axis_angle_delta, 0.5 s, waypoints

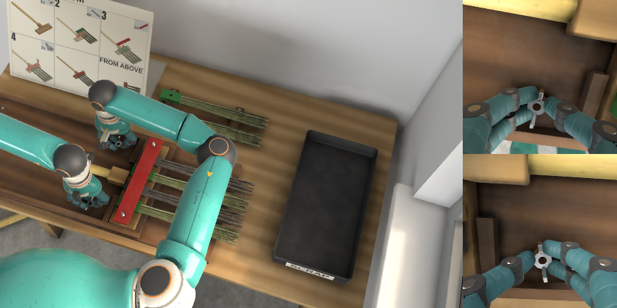R 524 -36 19, 0 1 -100, 12 99 1, 8, tips 0 -13 145, 12 10 146, -12 15 146. L 348 4 18, -1 0 -100, -12 -99 0, 7, tips 0 12 145, 12 -10 146, -12 -14 147. Base. Camera -141 -347 1269, 47 0 -88, 7 -100 4

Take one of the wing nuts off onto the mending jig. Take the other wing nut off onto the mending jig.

right position: 0.0 0.0 0.0; gripper: 1.9; thumb: 0.0 -0.6 0.0; index: 0.0 0.6 0.0; middle: 0.0 0.5 0.0
left position: 0.0 0.0 0.0; gripper: 1.7; thumb: 0.0 0.6 0.0; index: 0.0 -0.6 0.0; middle: 0.0 -0.6 0.0
base: 0.0 0.0 0.0
